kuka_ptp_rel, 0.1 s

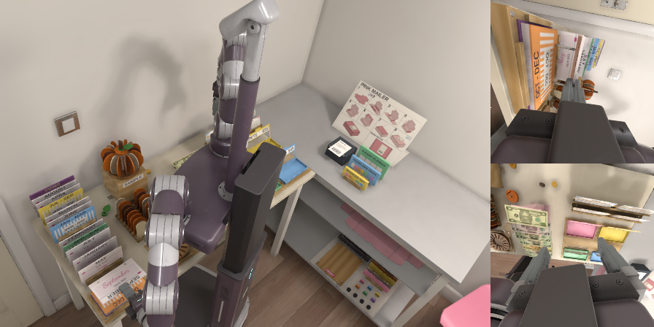R joints 58 6 13 129 0 32 -59, 205 -421 371, 0 0 -100, 1 -100 0, 94. L joints 119 81 33 75 -136 -72 83, 131 359 119, 93 -32 -20, 19 -7 98, 3. Torso joints 886. Base. Camera -369 819 1434, 22 -67 -71, -89 -44 13

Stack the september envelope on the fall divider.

L: PTP_REL {A1 -0.05, A2 0.67, A3 -0.19, A4 -0.61, A5 0.02, A6 -0.10, A7 0.09}
L: GRIP(0.0)
